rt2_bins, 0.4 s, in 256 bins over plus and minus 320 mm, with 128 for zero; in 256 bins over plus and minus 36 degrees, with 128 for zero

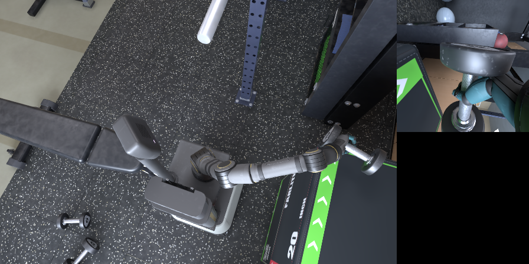R 221 -542 1018, 9 -75 -66, 98 -7 21, 0, tips 20 32 102, 18 39 102, 4 46 102. Camera -210 -201 2013, 30 20 -93, 34 -94 -10

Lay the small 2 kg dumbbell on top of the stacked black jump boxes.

0 69 112 121 127 126 70 255 128 128 128 128 128 128 128 128 128
